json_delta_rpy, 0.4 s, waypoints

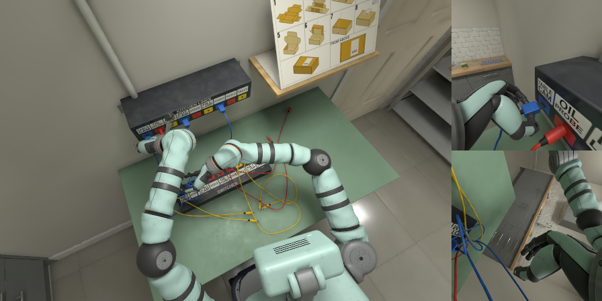R 579 161 1048, 55 67 -50, -77 64 0, 23, tips 12 21 105, 18 57 105, 3 57 105. L 725 219 1145, 65 -2 -76, -4 -100 -1, 8, tips 14 -23 91, 16 -51 93, 5 -38 53. Base. Camera 256 128 1806, 43 -17 -88, -43 -90 -3

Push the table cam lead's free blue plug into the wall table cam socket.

{"right": {"position": {"x": 0.2, "y": -0.6, "z": 0.0}, "thumb": {"thumb_x": 0.2, "thumb_y": 0.1, "thumb_z": 0.0}, "index": {"index_x": 0.0, "index_y": -0.1, "index_z": 0.0}, "middle": {"middle_x": 0.0, "middle_y": 0.1, "middle_z": 0.0}}, "left": {"position": {"x": 1.3, "y": -2.0, "z": -1.2}, "rotation": {"roll": -0.3, "pitch": 1.6, "yaw": 4.4}, "grip": 0.00, "thumb": {"thumb_x": -0.3, "thumb_y": -10.1, "thumb_z": -5.4}, "index": {"index_x": 1.9, "index_y": 15.1, "index_z": -9.2}, "middle": {"middle_x": 0.0, "middle_y": 0.0, "middle_z": 0.1}}}
